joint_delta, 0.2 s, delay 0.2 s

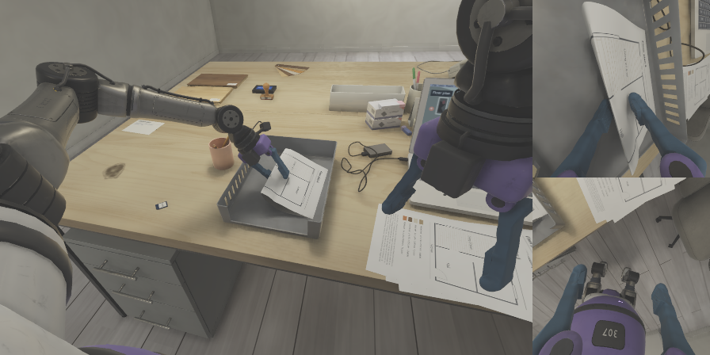R joints 107 6 -87 85 -74 96 -101, 444 31 276, 0 0 -100, 0 -100 0, 100. L joints 98 82 -122 94 116 -36 39, 499 471 47, 46 -36 -81, 56 -60 58, 25. Torso joints 164. Camera 206 -53 519, 34 71 -62, 87 -49 -8

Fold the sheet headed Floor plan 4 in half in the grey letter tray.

L577482508511331292659509
